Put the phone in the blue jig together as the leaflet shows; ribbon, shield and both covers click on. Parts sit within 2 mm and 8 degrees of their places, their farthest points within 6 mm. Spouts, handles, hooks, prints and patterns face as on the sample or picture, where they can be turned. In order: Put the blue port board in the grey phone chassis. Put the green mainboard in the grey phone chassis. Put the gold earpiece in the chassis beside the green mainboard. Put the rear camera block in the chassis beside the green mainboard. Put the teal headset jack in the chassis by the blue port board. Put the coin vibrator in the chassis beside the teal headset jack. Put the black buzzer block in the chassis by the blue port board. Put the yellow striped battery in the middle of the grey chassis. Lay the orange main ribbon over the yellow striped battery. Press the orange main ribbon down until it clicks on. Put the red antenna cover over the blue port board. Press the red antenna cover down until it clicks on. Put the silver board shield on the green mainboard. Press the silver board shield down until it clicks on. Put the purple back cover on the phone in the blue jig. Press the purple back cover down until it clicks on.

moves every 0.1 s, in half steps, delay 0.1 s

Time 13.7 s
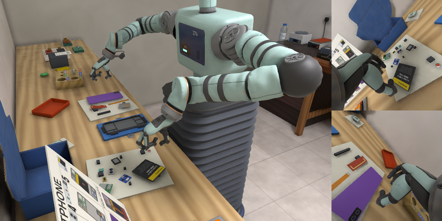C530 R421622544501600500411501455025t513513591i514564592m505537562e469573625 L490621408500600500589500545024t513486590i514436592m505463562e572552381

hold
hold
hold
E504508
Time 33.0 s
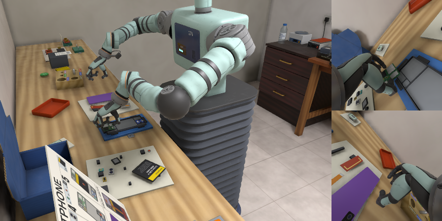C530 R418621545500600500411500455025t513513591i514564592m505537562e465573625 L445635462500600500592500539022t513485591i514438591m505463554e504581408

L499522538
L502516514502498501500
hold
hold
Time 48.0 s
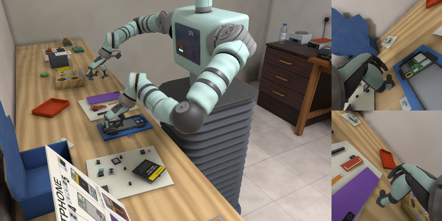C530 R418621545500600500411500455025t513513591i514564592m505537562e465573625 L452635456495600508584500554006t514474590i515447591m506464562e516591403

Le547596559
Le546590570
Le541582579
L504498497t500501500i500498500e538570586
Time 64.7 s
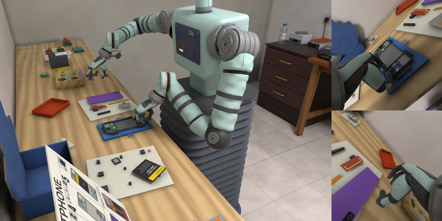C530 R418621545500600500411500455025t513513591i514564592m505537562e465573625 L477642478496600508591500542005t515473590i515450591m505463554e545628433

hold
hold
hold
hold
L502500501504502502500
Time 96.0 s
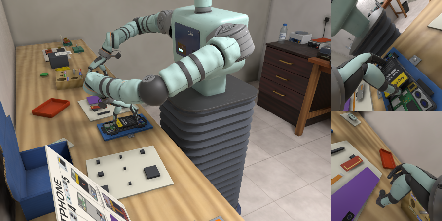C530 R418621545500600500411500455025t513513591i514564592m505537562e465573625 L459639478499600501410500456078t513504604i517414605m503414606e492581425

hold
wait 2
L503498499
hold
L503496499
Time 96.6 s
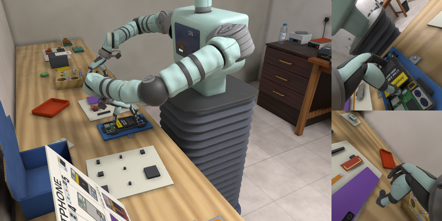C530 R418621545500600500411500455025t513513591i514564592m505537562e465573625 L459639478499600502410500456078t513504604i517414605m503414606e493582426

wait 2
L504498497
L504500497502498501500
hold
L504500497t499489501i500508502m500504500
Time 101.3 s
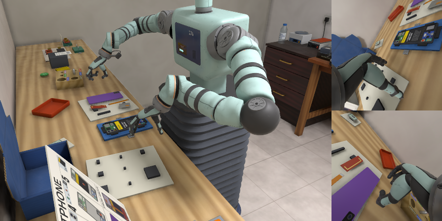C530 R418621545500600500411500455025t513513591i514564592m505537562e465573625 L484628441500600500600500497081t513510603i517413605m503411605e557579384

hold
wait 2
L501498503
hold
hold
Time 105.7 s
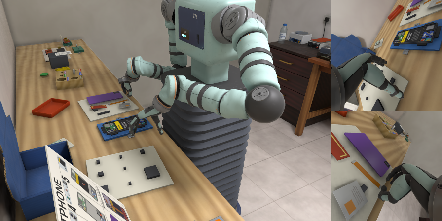C530 R454638537500600500449500586009t514524591i515555592m505537563e518618564 L484628441500600500600500497081t513510603i517413605m503411605e560573389

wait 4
R499498502
hold
R499498502
hold
hold
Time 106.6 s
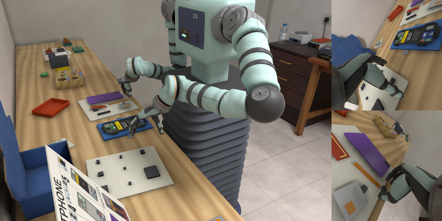C530 R453638537500600500449500586009t514524591i515555592m505537563e518618564 L484628441500600500600500497081t513510603i517413605m503411605e560573389

R500514504
R500530504e500500518
R502532505499502502500e502500514
R501526503e501500512
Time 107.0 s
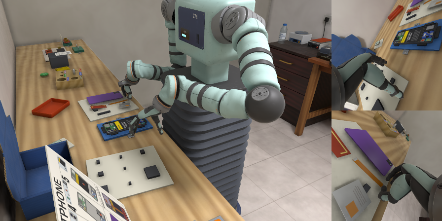C530 R453643537500600500449500586009t514524591i515555592m505537563e517618566 L484628441500600500600500497081t513510603i517413605m503411605e560573389

R501512503
hold
R502500501i499501500
hold
Rt500503500i500498500
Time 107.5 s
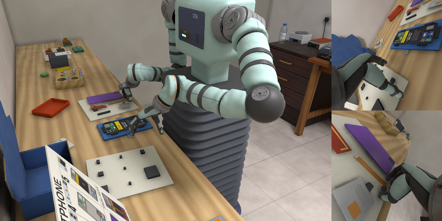C530 R453645537500600500449500586009t514524590i515555591m505537563e518618568 L484628441500600500600500497081t513510603i517413605m503411605e560573389

Rt500505500i500496501
hold
Ri500496500
Ri500495500
hold
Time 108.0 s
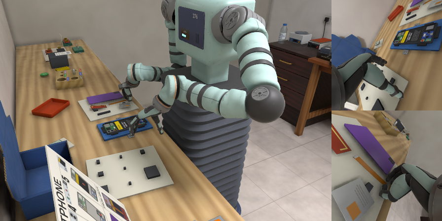C530 R453645537499600500450500586004t514528590i515552591m505537563e518618568 L484628441500600500600500497081t513510603i517413605m503411605e560573389

Rt500496500i500496500
Ri500496500
Ri500496500
Ri500496500
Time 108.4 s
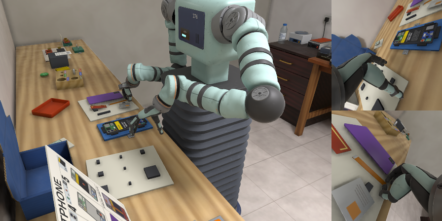C530 R453645537499600500450500586003t514526590i515548591m505537563e518618568 L484628441500600500600500497081t513510603i517413605m503411605e560573389

Ri500496500
Ri500496500
Ri500500501
Rt500503499i500498499m500500499
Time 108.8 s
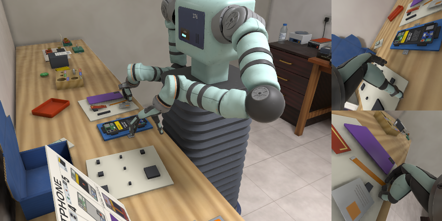C530 R453645537499600500450500586004t514525590i516546591m505537563e518618568 L484628441500600500600500497081t513510603i517413605m503411605e560573389

Rt501505498i501497498m500500497
hold
Rt500504499m500500497
Rm500500497
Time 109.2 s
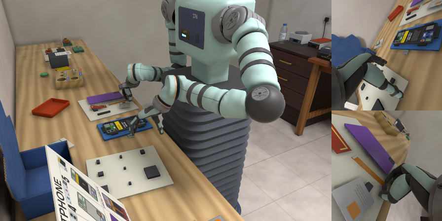C530 R453645537499600500450500586003t515526590i516546591m505537560e518618568 L484628441500600500600500497081t513510603i517413605m503411605e560573389

Rt500504499i500496499
Rm500500497
hold
R500498500
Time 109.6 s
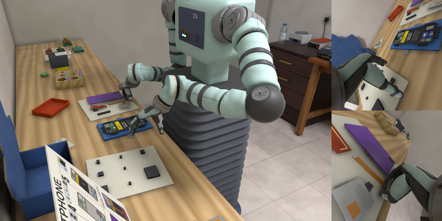C530 R453645537500600500450500586002t515527590i516546591m505537557e518618568 L484628441500600500600500497081t513510603i517413605m503411605e560573389

R500480500500498500500m500500498
R500462496500492500500
R500456482500474500500t500503499i501497499m500501499
R499458466500456500500m500501499
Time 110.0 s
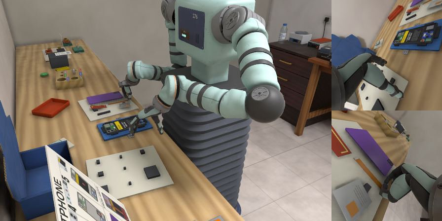C530 R453642536500600500447500585000t515530589i516543590m505537555e518618566 L484628441500600500600500497081t513510603i517413605m503411605e560573389

R498470468500456500500t500503501i500500501m500500508
R501486485500476500500
R501496498t499504501
Rt500504501
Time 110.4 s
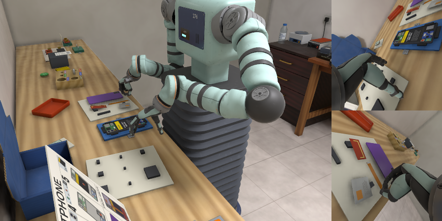C530 R453636530499600500427499568000t515532590i516542591m505536560e514619569 L484628441500600500600500497081t513510603i517413605m503411605e560573389

Rt499500500i499503500
R504500506502512501500t500494500i499508500
R508506515503528504500t500491501i499510500
R509508518504536504500t500492500
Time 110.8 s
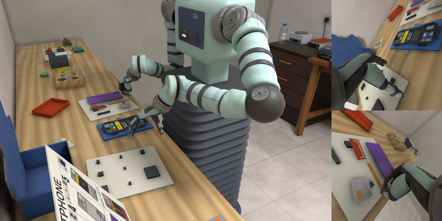C530 R453636531499600501429499570000t514532591i516546592m505537562e515619568 L484628441500600500600500497081t513510603i517413605m503411605e560573389

R507508517505538503500i499505500
R506506514505530503500e513496470
R506504510504522502500e504498487
R503502508502512501500e502500492
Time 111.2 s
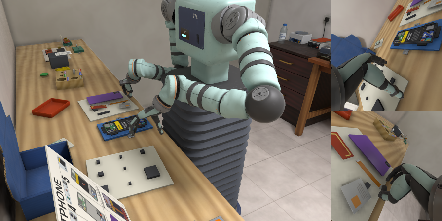C530 R455638534498600504450495586008t514525591i515554592m505537562e520618560 L484628441500600500600500497081t513510603i517413605m503411605e560573389

hold
hold
hold
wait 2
R502514505499504502500
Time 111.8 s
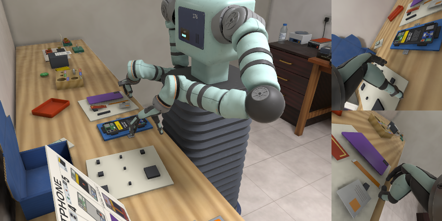C530 R455639535498600505454494589009t514525591i515554592m505537562e520618559 L484628441500600500600500497081t513510603i517413605m503411605e560573389

R500528509e490502524
R501530507500504500500e486502524
R499524506500504500500e487502516
R500512504e494502508
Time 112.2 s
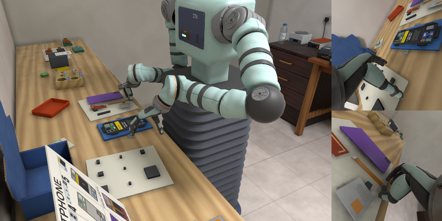C530 R455644536497600506457494590009t514525591i515554592m505537562e519618563 L484628441500600500600500497081t513510603i517413605m503411605e560573389

Re499500502
hold
hold
hold
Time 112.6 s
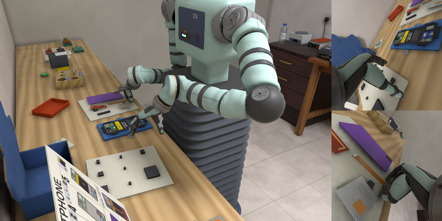C530 R455645536497600505457494590008t514525590i515554592m505537562e518618564 L484628441500600500600500497081t513510603i517413605m503411605e560573389

Rt500504501i501495500
hold
Ri501495500
R501500503t500503500i500495500
Ri500495500
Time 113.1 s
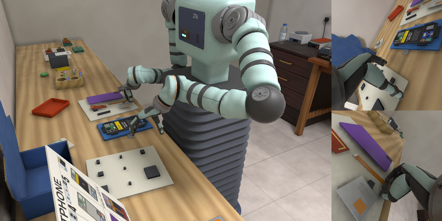C530 R455645536497600505457494590003t515527591i516550592m505537562e518618564 L484628441500600500600500497081t513510603i517413605m503411605e560573389

Rt500499500i500495500
Rt500500499i500498498
Rt501503498i501497497m500500497
hold
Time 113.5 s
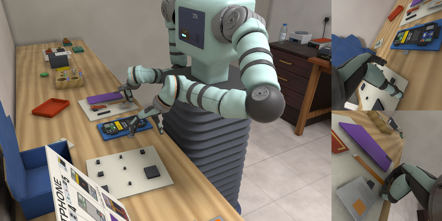C530 R455645536497600505457494590003t515526590i515547592m505537562e518618564 L484628441500600500600500497081t513510603i517413605m503411605e560573389

Rt501504499i501496499
Rt500504499m500500497
hold
Ri500496498m500500497
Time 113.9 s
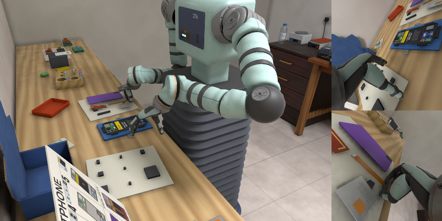C530 R455645536497600505457494590003t515527590i516547592m505537558e518618564 L484628441500600500600500497081t513510603i517413605m503411605e560573389

hold
Rm500500497
R503500504
R504498504
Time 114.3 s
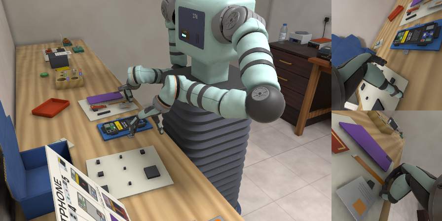C530 R455645536497600505457494590003t515527590i515547592m505537555e518618564 L484628441500600500600500497081t513510603i517413605m503411605e560573389

R509498504
R513498506
R515498510
R517498511
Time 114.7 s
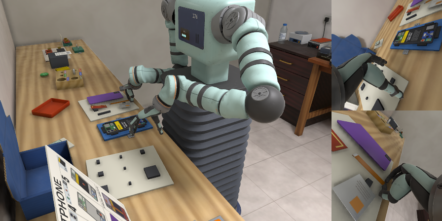C530 R457645537497600505457494590003t515527590i515547592m505537554e520618565 L484628441500600500600500497081t513510603i517413605m503411605e560573389

R518498509
R514498507
R510498507
R506496505
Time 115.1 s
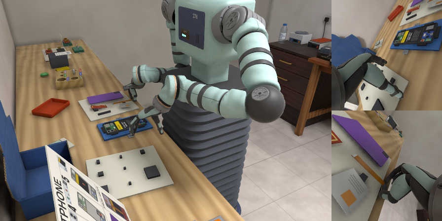C530 R460645538497600505457494590003t514527591i515547592m505537554e523618566 L484628441500600500600500497081t513510603i517413605m503411605e560573389

Rt500502499i500498499
Rt501500500i500499500
Rt500499500i500501500
Rt500498500i500502500
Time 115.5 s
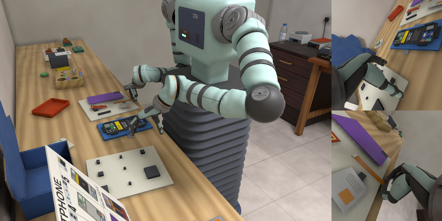C530 R460645539497600505457494590003t515526591i515547592m505537554e523618567 L484628441500600500600500497081t513510603i517413605m503411605e560573389

Rt500497500i500503500
Rt500496500i499507500m500500503
Rt500499500m500500505
Rm500499506
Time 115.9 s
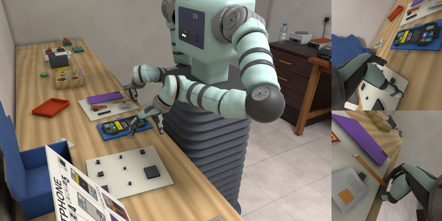C530 R460645539497600505457494590009t515523591i515552592m505537556e523618567 L484628441500600500600500497081t513510603i517413605m503411605e560573389

Rm500500505
Rt500501500
hold
Rm500500501
hold
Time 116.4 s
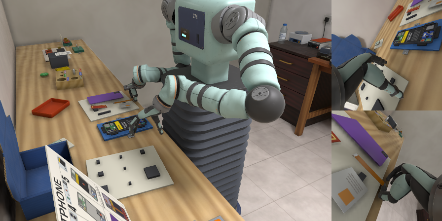C530 R460645539497600505457494590009t515524591i514555592m505536562e523618567 L484628441500600500600500497081t513510603i517413605m503411605e560573389

hold
hold
hold
R504498502
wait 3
R499500502496502498500
R499500502493504496500
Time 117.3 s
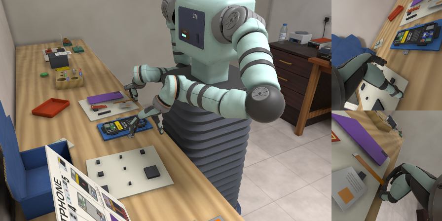C530 R461645538497600505457494590009t515524591i514555592m505536562e524618567 L484628441500600500600500497081t513510603i517413605m503411605e560573389

R500500500493506496500e496500498
R500500500493504496500
hold
R501498503
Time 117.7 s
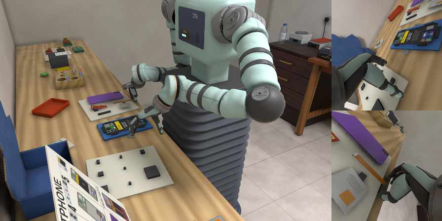C530 R461646538500600500460500592009t515524591i514555592m505536562e523618566 L484628441500600500600500497081t513510603i517413605m503411605e560573389

R501498503500502500500
Rt500504500i501494500
hold
Rt500504500
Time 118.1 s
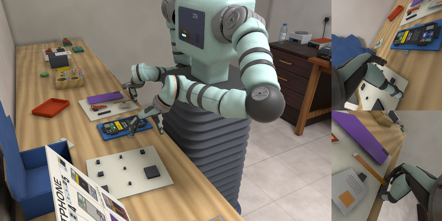C530 R461646538500600500461500592007t515525591i515554592m505536562e523618566 L484628441500600500600500497081t513510603i517413605m503411605e560573389

Ri501494500
Ri501494500
Rt500498499i500499499
Rt500501498i500498497m500500499
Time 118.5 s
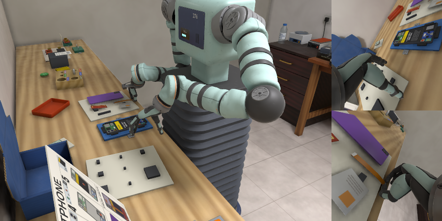C530 R461646538500600500461500592002t515528591i516548593m505536562e523618566 L484628441500600500600500497081t513510603i517413605m503411605e560573389

Rt500503498i500498497m500500497
Rt501505498i501496498
Rm500500497
Rm500500497
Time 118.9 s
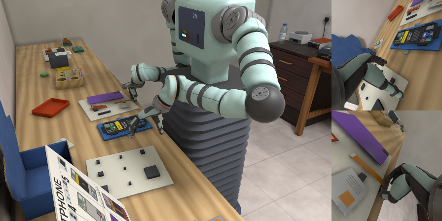C530 R461646538500600500461500592003t515527590i516547591m506537560e523618566 L484628441500600500600500497081t513510603i517413605m503411605e560573389

hold
Rm500500497
hold
hold
R501494503m500501498
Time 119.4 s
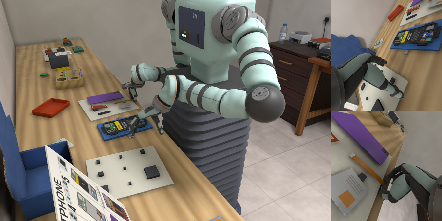C530 R461646538500600500461500592002t515527590i516547592m506537556e523618566 L484628441500600500600500497081t513510603i517413605m503411605e560573389

R501490503
R502486501
R502482501
R499480502
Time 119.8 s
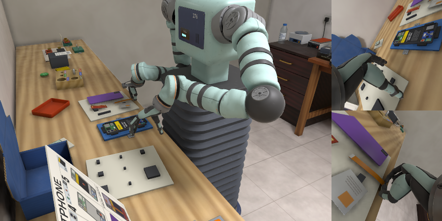C530 R461644538500600500461500592003t515527590i516547592m506538554e524617565 L484628441500600500600500497081t513510603i517413605m503411605e560573389

R499480502
R501482503
R501484503
R501488503
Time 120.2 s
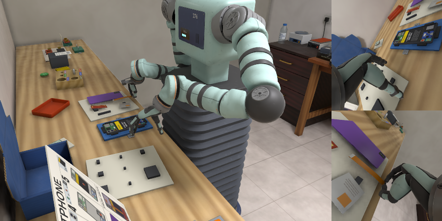C530 R461640538500600500461500592003t515527590i516547592m506538554e525617562 L484628441500600500600500497081t513510603i517413605m503411605e560573389

hold
hold
hold
R499492497500496500500
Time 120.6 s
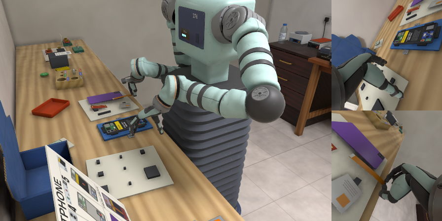C530 R461639538500600500461500592003t515527590i516547592m506538554e525617561 L484628441500600500600500497081t513510603i517413605m503411605e560573389

R500490496
hold
hold
hold
R490490493500486500500
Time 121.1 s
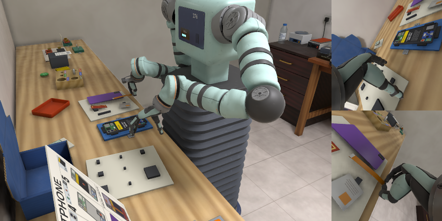C530 R461638537500600500459500591003t515527590i516547592m506538554e525617561 L484628441500600500600500497081t513510603i517413605m503411605e560573389

R479484479500472500500
R477484466499458502500
R481486457498446499500e456508530
R487488455498442499500e461504530
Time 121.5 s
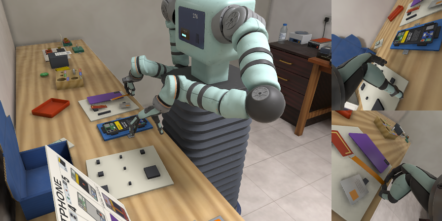C530 R457636533500600500443500582003t515527590i516547592m506538554e519618564 L484628441500600500600500497081t513510603i517413605m503411605e560573389

R488490456500442500500e455502536
R492492458499442502500e442498545
R496496460498440499500
R496498462498440499500
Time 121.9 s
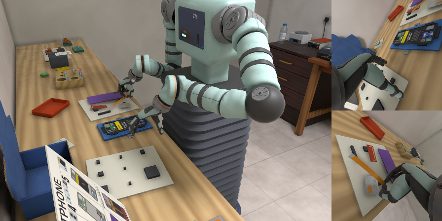C530 R454634522499600501413499549003t515527590i516547592m506538554e509619571 L484628441500600500600500497081t513510603i517413605m503411605e560573389

R496496462498442499500
R496496462498442499500e408472546
R498496463498440499500e400462544
R498498463498440499500e403456539
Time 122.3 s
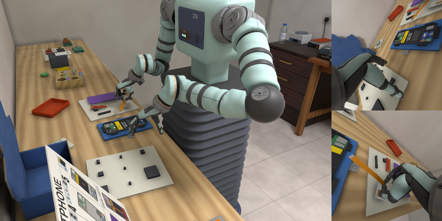C530 R453634514499600501400499507003t515527590i516547592m506538554e491615581 L484628441500600500600500497081t513510603i517413605m503411605e560573389

R498498463499442497500e409452530
R497496465499442497500e415448522
R497494465498440499500e421446519
R497496465498440499500e428446513
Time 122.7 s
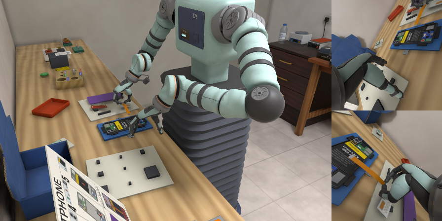C530 R453634505499600501407499463003t515527590i516547592m506538554e472605587 L484628441500600500600500497081t513510603i517413605m503411605e560573389

R496496462499440497500
R496496462499442497500
R496496462498442499500
R498496463498440499500
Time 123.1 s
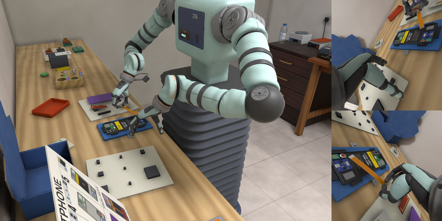C530 R452634497499600501432500426003t515527590i516547592m506538554e458594588 L484628441500600500600500497081t513510603i517413605m503411605e560573389

R497494461499440497500
R498496459499442497500
R496496458498442499500
R497496456498440499500
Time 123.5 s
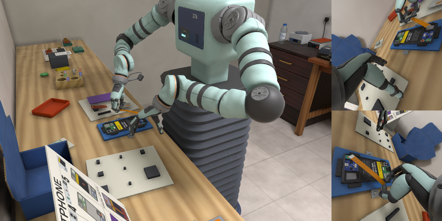C530 R451634488499600501471500404003t515527590i516547592m506538554e448585584 L484628441500600500600500497081t513510603i517413605m503411605e560573389

R496496453499440497500
R497498452499442497500
R496502453498446499500
R497508461500454500500
